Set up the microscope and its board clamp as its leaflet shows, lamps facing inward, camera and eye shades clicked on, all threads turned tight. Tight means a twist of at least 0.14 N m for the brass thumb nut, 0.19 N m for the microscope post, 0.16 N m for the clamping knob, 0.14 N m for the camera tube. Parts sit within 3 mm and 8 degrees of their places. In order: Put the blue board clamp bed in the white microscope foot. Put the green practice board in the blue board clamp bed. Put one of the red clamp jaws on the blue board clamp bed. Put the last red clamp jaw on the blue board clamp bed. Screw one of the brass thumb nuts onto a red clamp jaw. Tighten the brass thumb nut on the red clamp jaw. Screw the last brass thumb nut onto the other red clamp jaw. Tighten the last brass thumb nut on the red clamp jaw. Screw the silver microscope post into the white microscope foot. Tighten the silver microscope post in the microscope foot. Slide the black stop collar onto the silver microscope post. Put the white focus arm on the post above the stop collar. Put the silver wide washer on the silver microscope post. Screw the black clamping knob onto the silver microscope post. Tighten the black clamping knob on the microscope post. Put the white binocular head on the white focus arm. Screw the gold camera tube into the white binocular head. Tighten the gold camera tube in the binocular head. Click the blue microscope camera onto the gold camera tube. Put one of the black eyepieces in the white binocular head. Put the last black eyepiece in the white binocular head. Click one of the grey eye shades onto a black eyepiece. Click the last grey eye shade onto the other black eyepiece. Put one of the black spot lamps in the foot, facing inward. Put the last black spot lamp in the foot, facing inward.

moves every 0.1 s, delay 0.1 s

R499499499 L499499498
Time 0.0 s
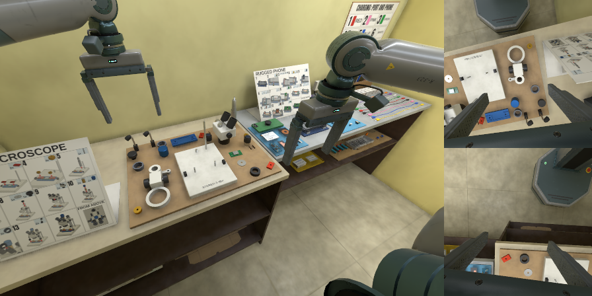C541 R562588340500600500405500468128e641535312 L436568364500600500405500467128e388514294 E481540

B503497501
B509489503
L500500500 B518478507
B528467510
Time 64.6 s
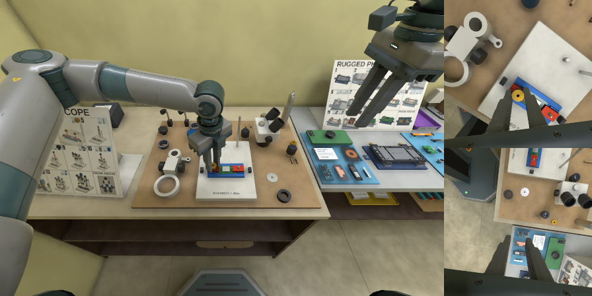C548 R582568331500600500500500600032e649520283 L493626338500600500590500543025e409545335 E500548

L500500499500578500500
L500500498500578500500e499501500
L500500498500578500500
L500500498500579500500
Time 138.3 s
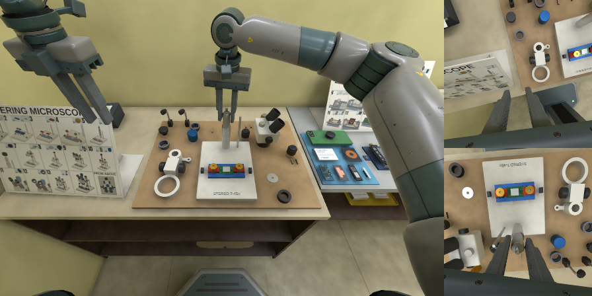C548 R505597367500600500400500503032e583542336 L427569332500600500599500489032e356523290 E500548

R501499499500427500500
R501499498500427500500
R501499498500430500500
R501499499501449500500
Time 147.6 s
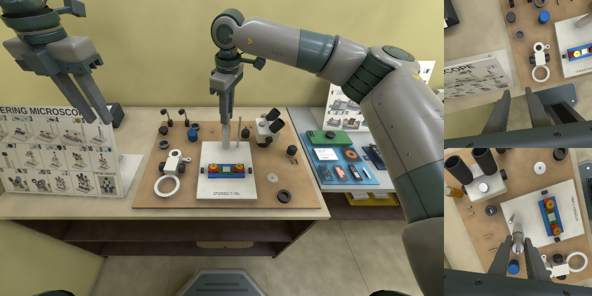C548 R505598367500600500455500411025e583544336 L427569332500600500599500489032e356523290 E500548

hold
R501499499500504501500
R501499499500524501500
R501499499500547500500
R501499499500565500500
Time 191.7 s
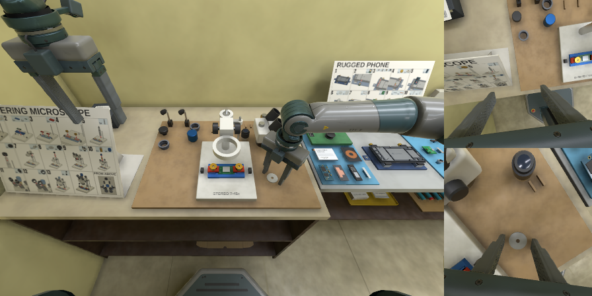C548 R547638334500600500570500429056e629558314 L427569332500600500600500499097e356524291 E500548

hold
hold
hold
R500499499500500500473
hold
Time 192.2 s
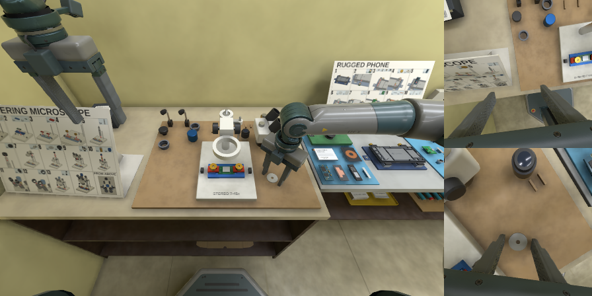C548 R547638334500600500570500429056e629558315 L427569332500600500600500499097e356524291 E500548

hold
R500498499
R500488500
R499474501
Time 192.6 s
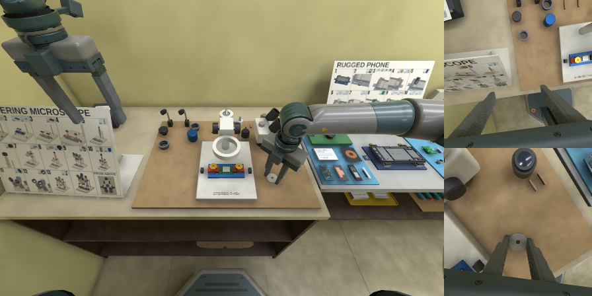C548 R547637334500600500570500429037e629558315 L427569332500600500600500499097e356524291 E500548

R495458504
R490446507e491468507
R485439510e484464511
R481436513e482462512
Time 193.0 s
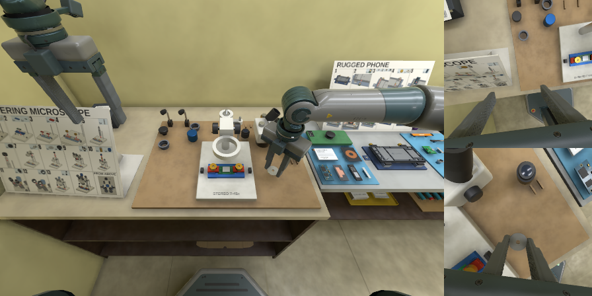C548 R544621336500600500570500429037e627549316 L427569332500600500600500499097e356524291 E500548

R480435514e479463512
R479434515e478462511
R479434516
R478434516
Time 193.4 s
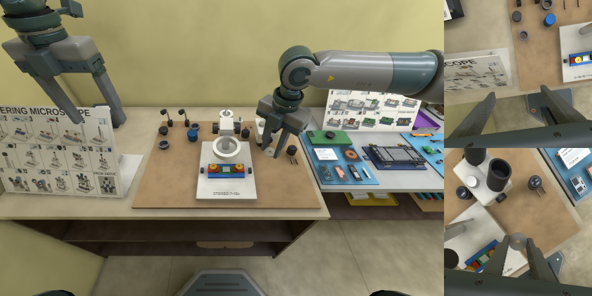C548 R537600342500600500570500429037e620537319 L427569332500600500600500499097e356524291 E500548

R475437519
R471442522
R463451528
R457461533
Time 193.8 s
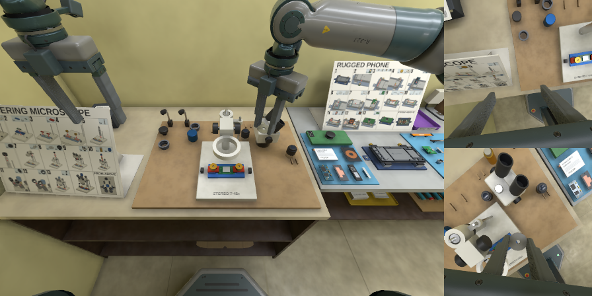C548 R530584348500600499570500429037e610527323 L427569332500600500600500499097e356524291 E500548

R451475537
R449487539
R451498538
R456506534
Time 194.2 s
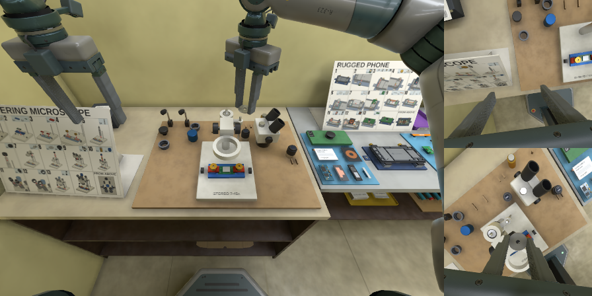C548 R512578361500600499570499429037e593523330 L427569332500600500600500499097e356524291 E500548

R467514526
R478518517
R489515509
R496509504
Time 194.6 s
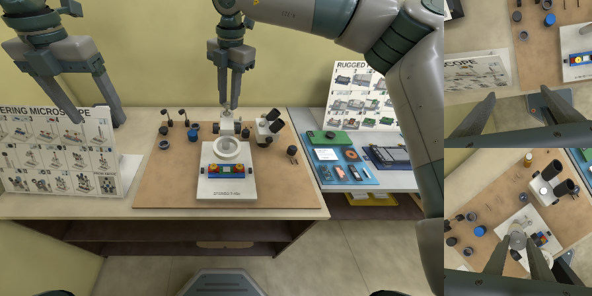C548 R505583367500600499570500429037e583526333 L427569332500600500600500499097e356524291 E500548

R499503501501500500500
hold
hold
hold
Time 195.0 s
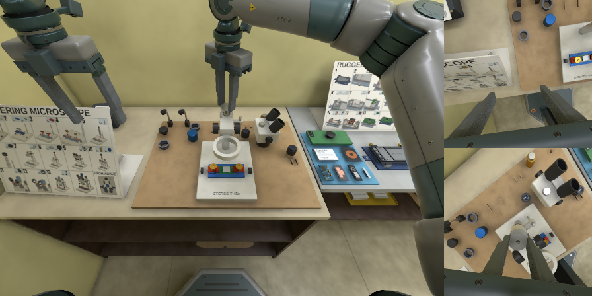C548 R505584367500600500570500429037e582526334 L427569332500600500600500499097e356524291 E500548

hold
hold
R502499498
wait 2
R502499499
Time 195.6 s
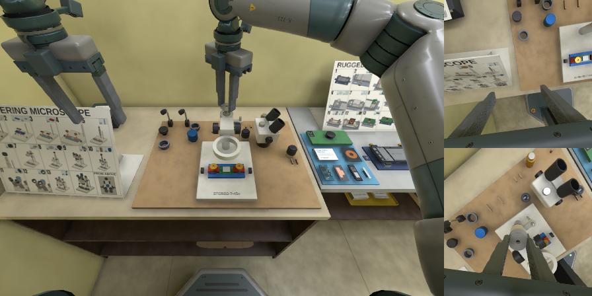C548 R505584367500600500570500429037e582526333 L427569332500600500600500499097e356524291 E500548

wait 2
R501500499
R501501499
R501503499
R501505499
R501506499
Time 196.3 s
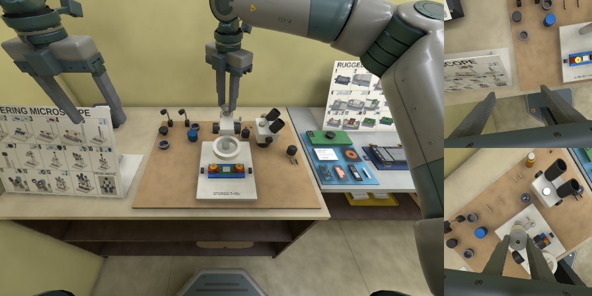C548 R505585367500600500570500429037e583527334 L427569332500600500600500499097e356524291 E500548

R501507499
R501507499
R501507499
R501507498
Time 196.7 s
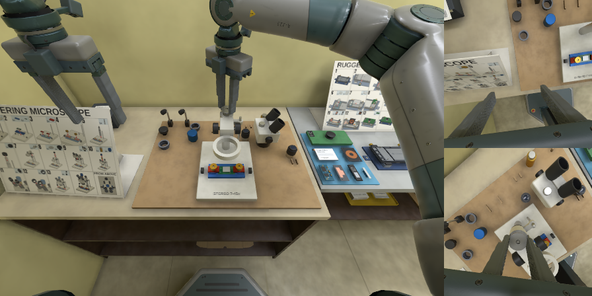C548 R505587368500600500570500429037e583528334 L427569332500600500600500499097e356524291 E500548

R501507498
R501507498
R501507499
R501506499
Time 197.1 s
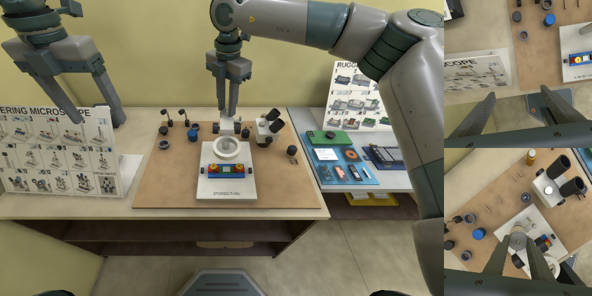C548 R505589367500600500570500429037e583530334 L427569332500600500600500499097e356524291 E500548

R501504499
hold
hold
R502501499500500500511 L502506508500488500460
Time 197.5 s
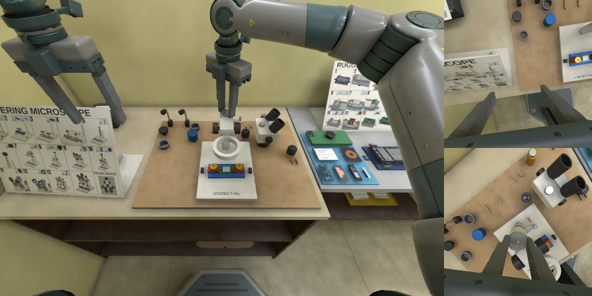C548 R505590368500600501570501429037e583530334 L427569332500600500600500499097e356524291 E500548

R502498498 L503513516500476500500
R504486498 L504519524500465500500
R510474495 L505522528500460500500e509504514
R525465488 L505523529501458500500e510502514
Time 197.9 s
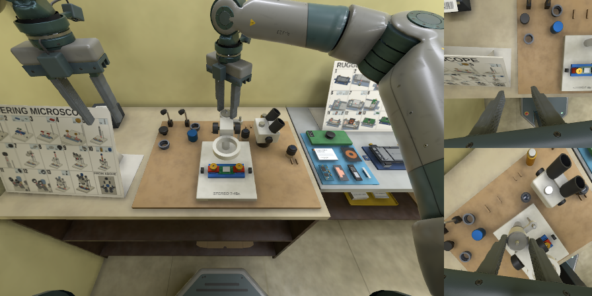C548 R506588367500600501570500429048e584528333 L428574338500600499596500529057e358525294 E500548

R541462479 L506523528501457501500e511502515
R555465473 L505523529501457501500e511502515
R562468470 L506523529501457500500
R565472469499500500500e559488472 L505524530501457500500
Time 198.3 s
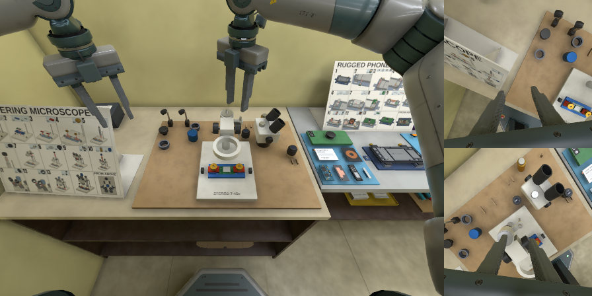C548 R520576360500600501570501429048e598523328 L429581347500600500573500569057e361525298 E500548

R567476468 L505524530501457500500
R568480467 L505523530501458500500
R569485466 L505524530500458500500
R570490466 L505523530501457500500
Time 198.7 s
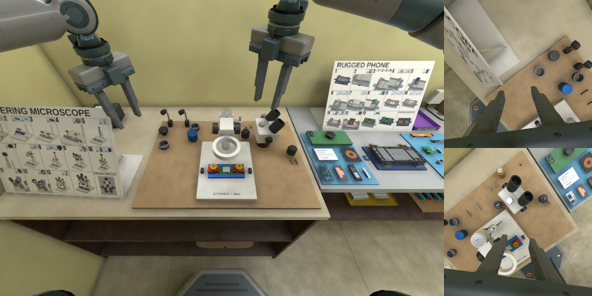C548 R538571352500600501570501429048e617521317 L430589355500600500540500592057e364528303 E500548

R570495466 L505524530500457500500e517506519
R571498466 L505524530501457501500e517505518
R570499466 L505523530501457501500e518506519
R567499467 L504523530501457500500e518507519
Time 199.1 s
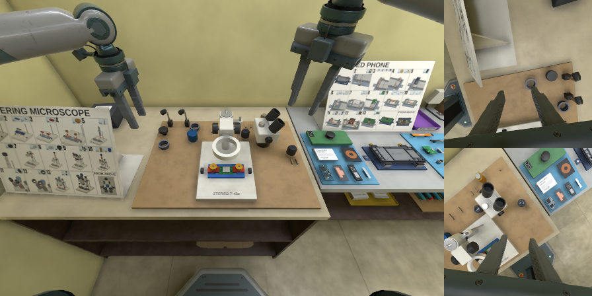C548 R559569342500600501570501429048e635524303 L432596365500600499494501600057e369529309 E500548

R561499470 L504523529501457500500e519507519
R551500475 L504524530501457500500
R539500480 L504524530501458500500
R525500487 L504524530501458500500
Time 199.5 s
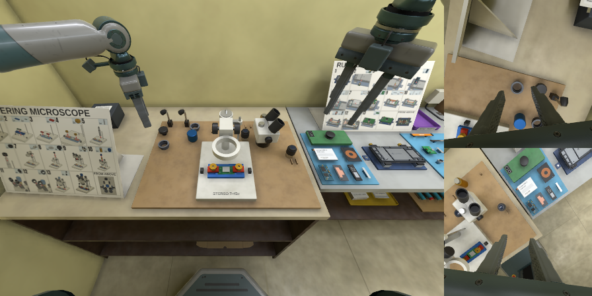C548 R577569333499600501570501429048e647528289 L433603375500600500450500587057e374531314 E500548

L503525530500458500500
R504499496 L504524530501457500500e523510519
L504525529501457500500
L504525527501457500500
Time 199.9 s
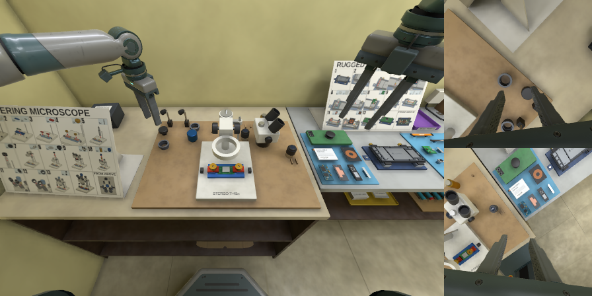C548 R582569331500600500570501429048e649529287 L434611385500600499417500555057e381535320 E500548

L503528524501458500500
L502529518501462500500
L501528512501469500500
L500521505501479500500e508511507
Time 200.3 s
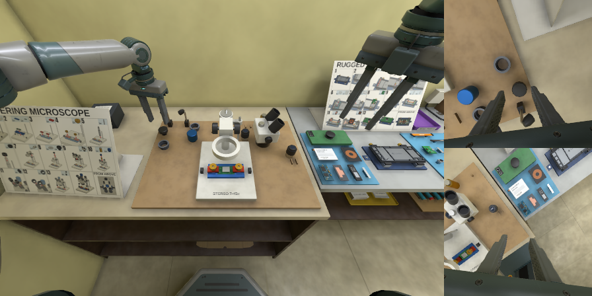C548 R582569331500600500570500429048e649529286 L435622392500600500401500510057e386540324 E500548

Le505505504
hold
L500500499
hold
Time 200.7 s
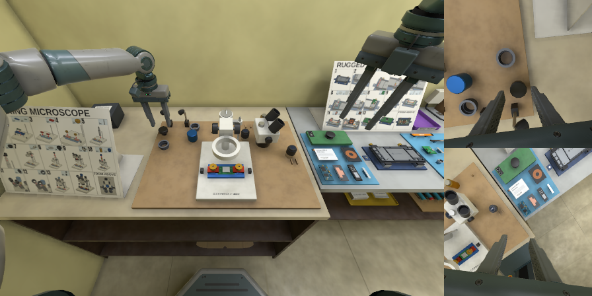C548 R582569331500600500570500429048e649529287 L435625393500600500400500500057e387541324 E500548

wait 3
R498499499 L499499499
hold
hold
R498499499
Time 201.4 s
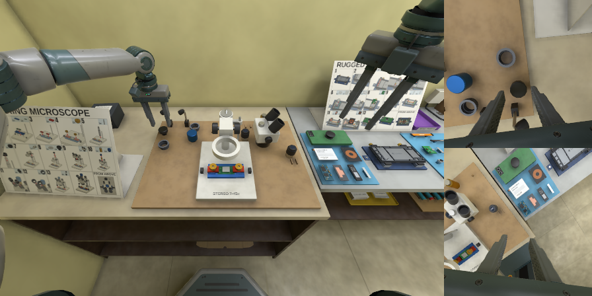C548 R582569331500600500570500429048e649529287 L435625393500600500400500500057e387540324 E500548

L499499499
hold
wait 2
L499510499
L499521499
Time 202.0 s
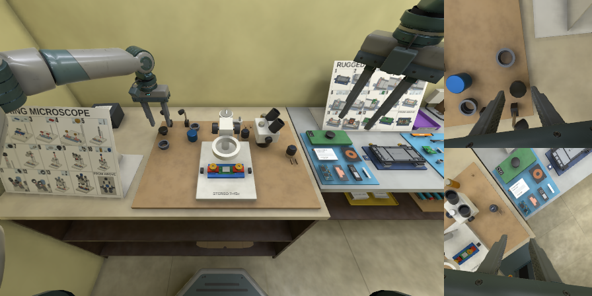C548 R582569331500600500570500429048e649529287 L435625393500600500400500500057e387541324 E500548

L499528499
L500526500
L500518499
hold
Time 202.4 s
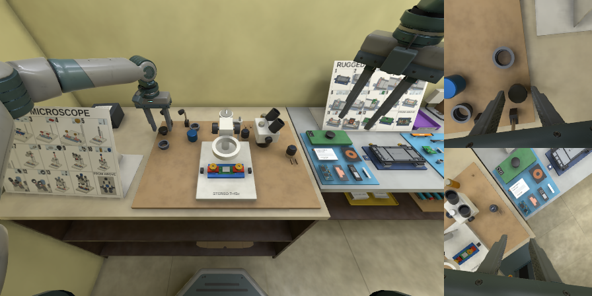C548 R582569331500600500570500429048e649529287 L435633393500600500400500500057e387545325 E500548

L499503499500500500500
L499500499
hold
hold
L500499499500500500471
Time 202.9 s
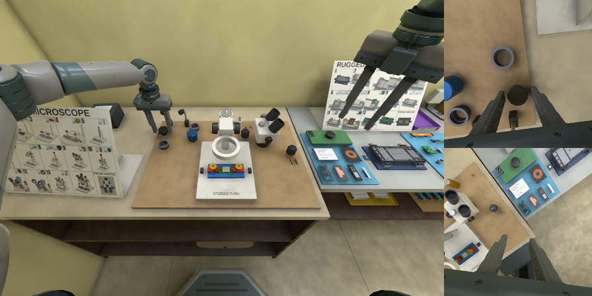C548 R582569331500600500570500429048e649529287 L435634393500600500400500500057e387546325 E500548

hold
L499499499
L499497499
L501487499500497500500e503493501
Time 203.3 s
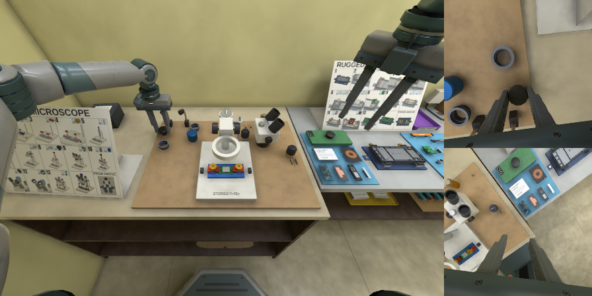C548 R582569331500600500570500429048e649529287 L435634393500600500400500501040e387546325 E500548

L505474497500492500500e503485500
L517462493500484500500e507476501
L530455487500476500500
L542453483500471500500
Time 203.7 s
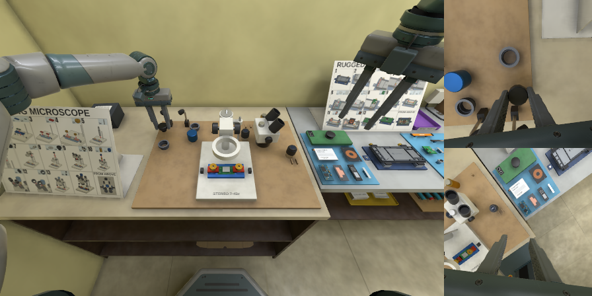C548 R582569331500600500570500429048e649529287 L441623391500600500401500483040e388540325 E500548

L550454480500468500500
L554456479500466500500
L555457478500466500500e529471508
L556457478499465499500e532469507
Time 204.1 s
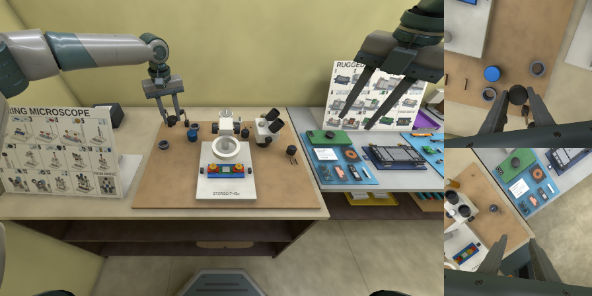C548 R582569331500600500570500429048e649529287 L455611386499600501412500453040e395531327 E500548

L555457478499465499500e534468506
L556457478500465499500e536468505
L556457478500466500500e538469504
L556457478500466500500e540469503
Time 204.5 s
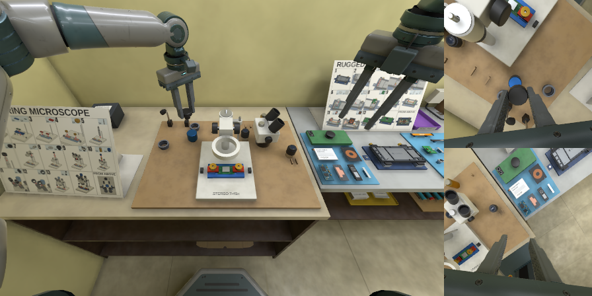C548 R582569331500600500570500429048e649529287 L472598379500600500435500424040e405520328 E500548

L555457478500466500500e542468501
L555457478500465499500
L554458478500466499500
L552461479500468499500
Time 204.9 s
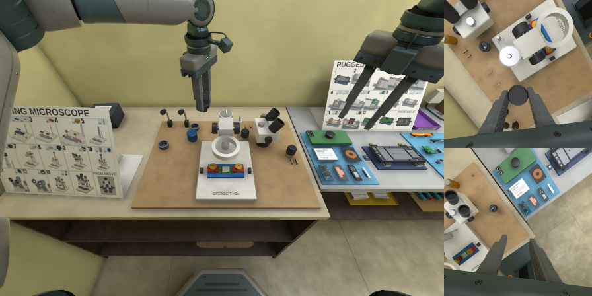C548 R582569331500600500570500429048e649529287 L490585373500600500467500406040e418509328 E500548

L547468481500471500500
L536484485500476500500
L524500489500482500500
L512508494500489499500
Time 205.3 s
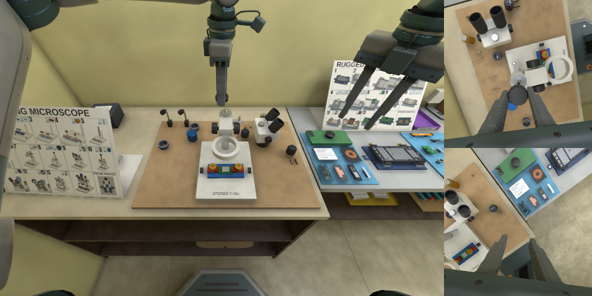C548 R581569331500600500570500429048e648529287 L503579368499600500496500400040e428504327 E500548

L505507497
hold
hold
hold
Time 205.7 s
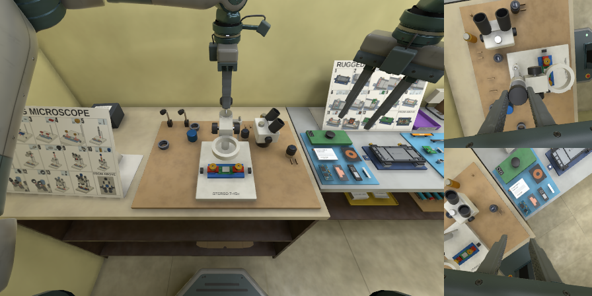C548 R581569331500600500570500429048e649529287 L504580368500600500499500400040e429504327 E500548

hold
L499501499
L499502499e502500500
L499504498
L499505498
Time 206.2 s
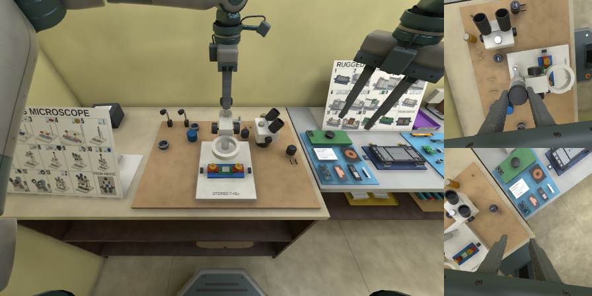C548 R581569331500600500570500429048e649529287 L504581368500600500499500400040e429504327 E500548

L499506499
L499507499
L499507499
L499507499
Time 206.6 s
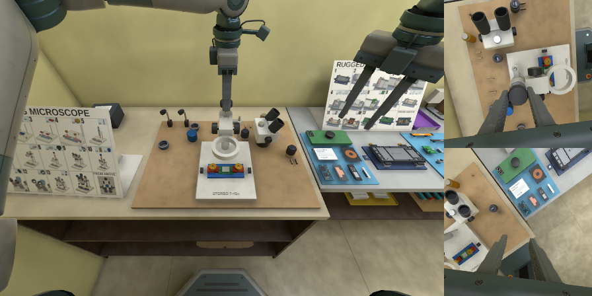C548 R581569331500600500570500429048e649529287 L504583367500600500499500400040e429505328 E500548

L499506499
L499504499
hold
hold
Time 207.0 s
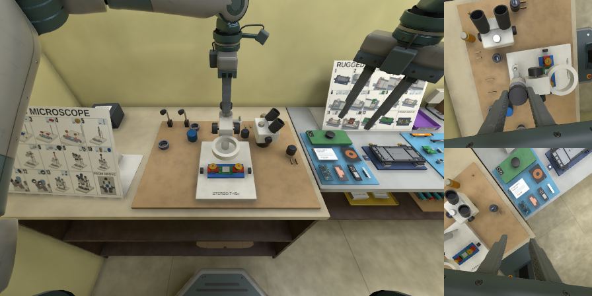C548 R581569331500600500570500429048e649529287 L504584368500600500499500400040e429506328 E500548

L499501499500524500500
L499500499500549500500e497514506
L499500499500570500500
L499500499500578500500
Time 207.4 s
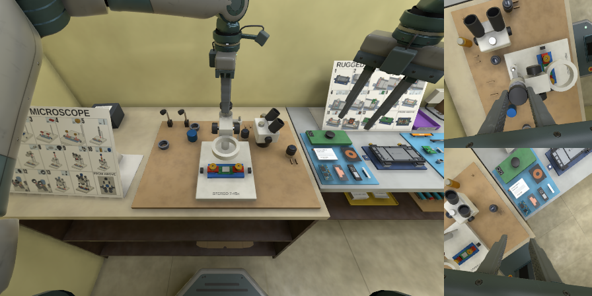C548 R581569331500600500570500429048e649529287 L504584368500600500463500407040e428508329 E500548

L499500499501581500500e496522509
L499500499500581499500
L499500499500582499500e497519507
L499500499500582500500
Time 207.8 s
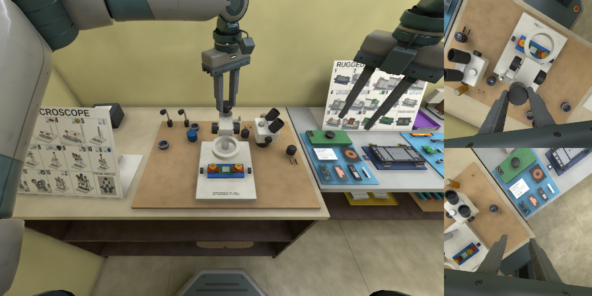C548 R581569331500600500570500429048e649529287 L504584367500600500409500458040e427515332 E500548

L500500499500582500500
L499500499500582499500e498519506
L499500499500581499500
L499500499500581499500
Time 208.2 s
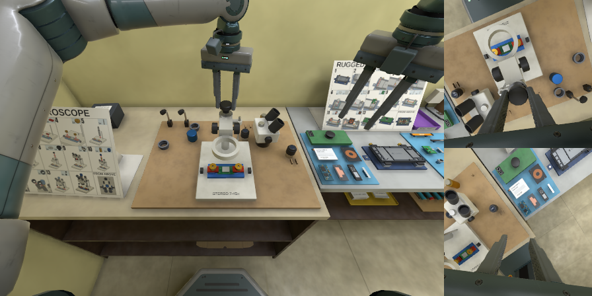C548 R581569331500600500570500429048e649529287 L504584368500600500410500544040e426520333 E500548

L499500499500581499500e499517505
L499500499500581499500
L500500498500581499500
L499500498500580499500e500515504
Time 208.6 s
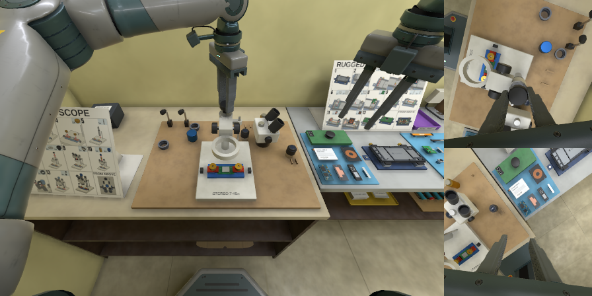C548 R581569331500600500570500429048e649529287 L504584368500600500486500599040e426525335 E500548

L500500498500579500500
L499500499500578500500
L499500499500578500500e502512503
L499500499500577499500
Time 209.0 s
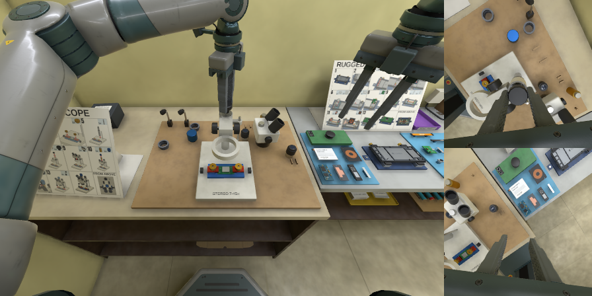C548 R581569331500600500570500429048e649529287 L504584367500600500565500576040e426528336 E500548

L499500499500577500500
L499500499500577500500e503511503
L499500499500578500500
L499500499500578500500
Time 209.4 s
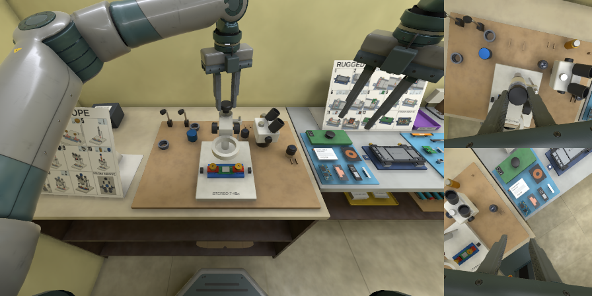C548 R581569331500600500570500429048e649529287 L504584367500600500600500503040e426531337 E500548

L499500499500578500500e502509502
L499500499500578500500
L499500499500567500500
L499500499500545500500
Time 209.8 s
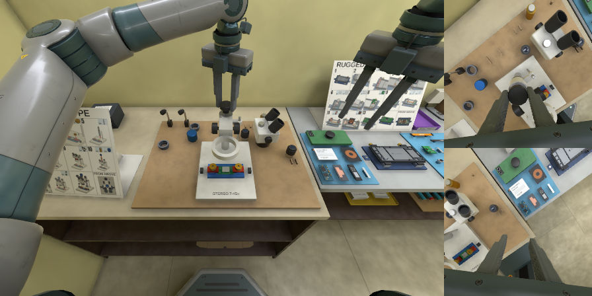C548 R581569331500600500570500429048e649529287 L504585368500600500570500429040e426534337 E500548

hold
L499500499500509500500
hold
hold
